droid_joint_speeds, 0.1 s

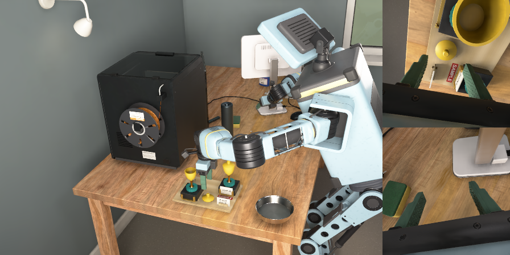R joints 65 72 -64 129 18 -97 -73, 444 -443 110, 48 -58 -66, -77 -64 0, 76. L joints 120 59 -110 104 -92 73 -133, 490 340 105, 1 0 -100, 5 -100 0, 62. Torso joints 415. Base. Camera -60 1604 1082, 38 -80 -46, -91 -40 -7

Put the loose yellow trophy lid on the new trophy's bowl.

[0.00, 0.00, 0.00, -0.01, 0.00, 0.00, 0.00, 0.31, -0.09, -0.01, -0.03, -0.03, -0.08, -0.10, -0.10, 0.44, 0.000, 0.000, 0.000, 0.00]
